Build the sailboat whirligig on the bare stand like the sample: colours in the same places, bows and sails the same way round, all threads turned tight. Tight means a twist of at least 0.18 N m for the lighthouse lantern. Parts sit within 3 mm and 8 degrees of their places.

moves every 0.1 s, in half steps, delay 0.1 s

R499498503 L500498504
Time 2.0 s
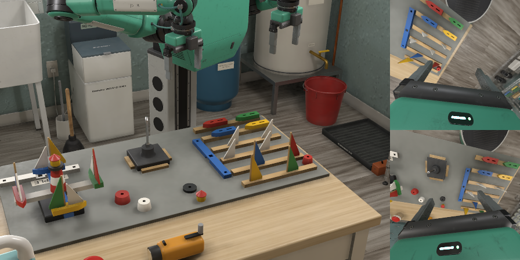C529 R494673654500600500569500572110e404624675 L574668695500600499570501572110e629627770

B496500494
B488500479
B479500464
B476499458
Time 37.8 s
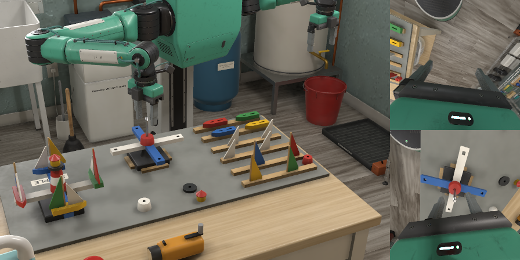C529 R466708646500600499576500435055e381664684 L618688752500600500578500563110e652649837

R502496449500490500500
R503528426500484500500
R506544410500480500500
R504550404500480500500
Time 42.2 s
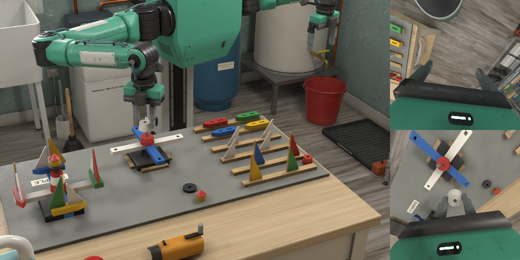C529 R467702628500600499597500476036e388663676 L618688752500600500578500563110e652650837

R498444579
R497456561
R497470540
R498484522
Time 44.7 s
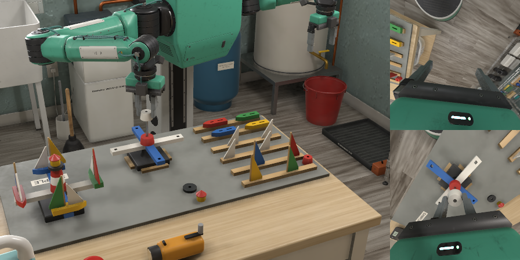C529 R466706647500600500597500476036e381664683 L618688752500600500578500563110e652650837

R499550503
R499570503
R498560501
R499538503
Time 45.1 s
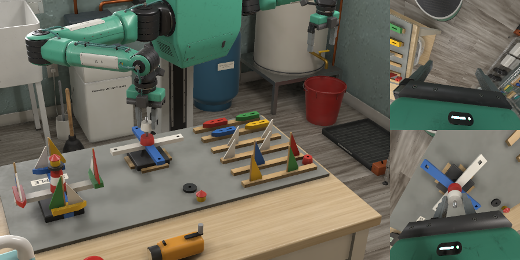C529 R466715647500600500597500476036e381665684 L618688752500600500578500563110e652650837

R499520503
R499506503497500499514
R499500503
hold
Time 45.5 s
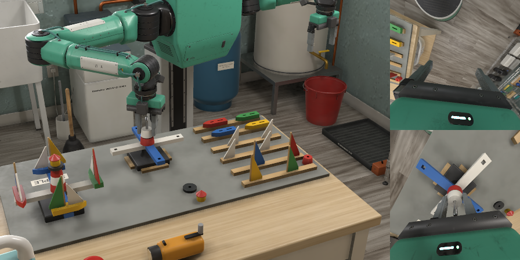C529 R466721647500600499597500476048e381665684 L618688752500600500578500563110e652650837

hold
R501494502
R501480502
R499462503
R499438503
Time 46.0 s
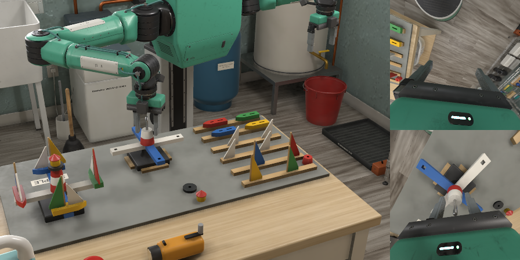C529 R466720647500600499597499476050e380665684 L618688752500600500578500563110e652650837

R501420502
R510420501500498500500
R526434502501494502497
R556462501501490502500e547492453
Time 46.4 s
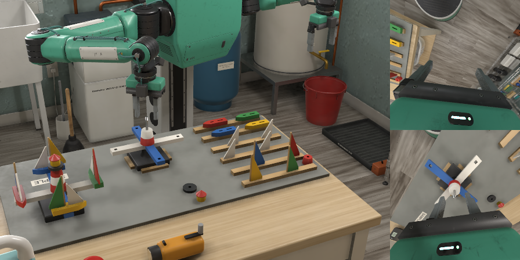C529 R467707647500600499597499476050e382664683 L618688752500600500578500563110e652650837

R581490501500486500500e564490442 Le500496500
R597506502500484500500e573494437
R601510501500482500500e586494437
R604510502500482500500
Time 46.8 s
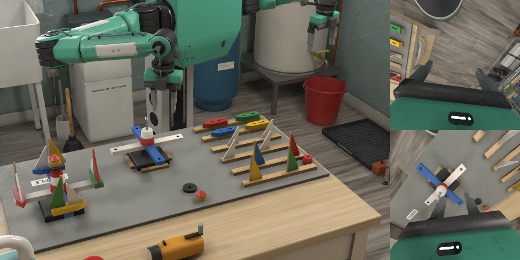C529 R483701646500600499599500486047e394662671 L618688752500600500578500563110e652649837

R604510502499482498500
R604510502499482498500
R603510501499482498500
R605510500499482498500
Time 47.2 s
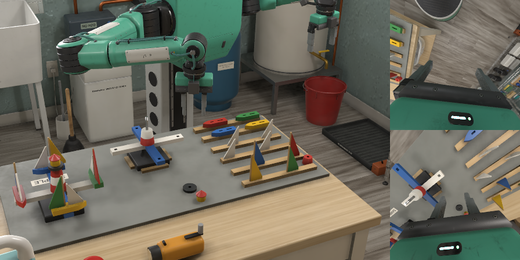C529 R506703646500600500600500500047e414662659 L618688752500600500578500563110e652649837

R603510501500482500500
R604510502500482500500e600496475
R604510502499480498500
R603510501499482498500
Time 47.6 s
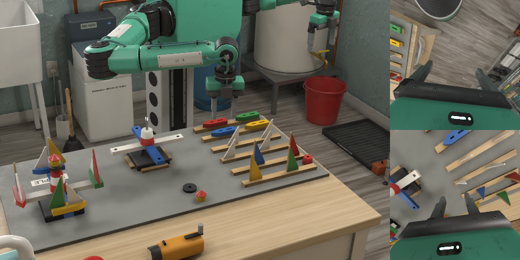C529 R529706646500600500599500514047e436662652 L618688752500600500578500563110e652649838

R601510501499482498500
R601510501499482498500
R603510501499482498500
R602510499499482498500e603500509
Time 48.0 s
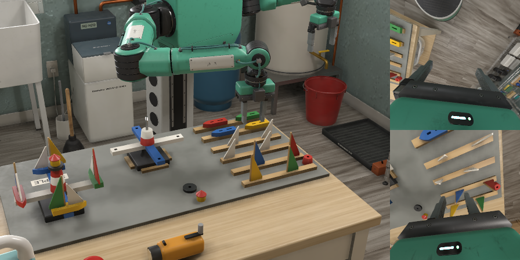C529 R551709646500600500596500527047e458662650 L618688752500600500578500563110e652650838

R602510499499482498500e604500516
R600510500499482498500e608500523
R598516501499482498500
R595528498499482498500
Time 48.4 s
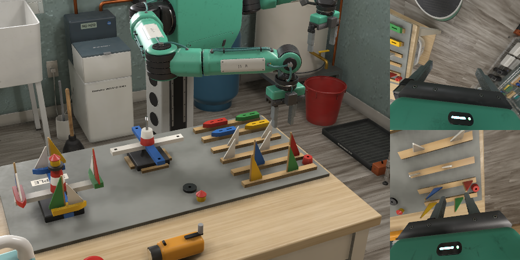C529 R574711646500600501592499540047e481662653 L618688752500600500578500563110e652649838

R584544499499484498500
R559568500497488499500
R536580499497494499500
R515570499
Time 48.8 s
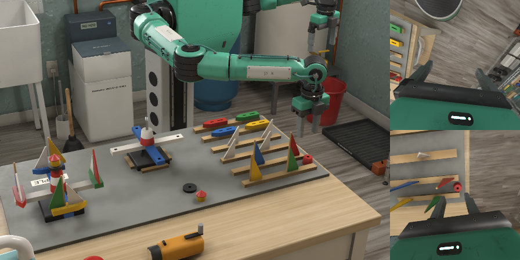C529 R593721646500600500586500551047e500667660 L618688752500600500578500563110e652649838

R502548499
R496524500
Re501498502
R496498500500498500500
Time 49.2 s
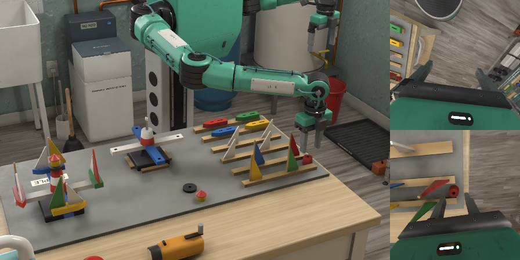C529 R596733646501600500586500551047e503674662 L618688752500600500578500563110e652649838

hold
hold
hold
hold
R495498498
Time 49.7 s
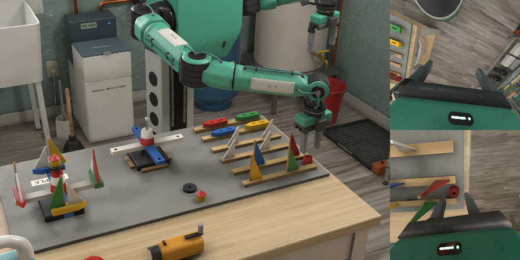C529 R595733645500600500585500552047e503672662 L618688752500600500578500563110e652649838

hold
hold
R496498500
hold
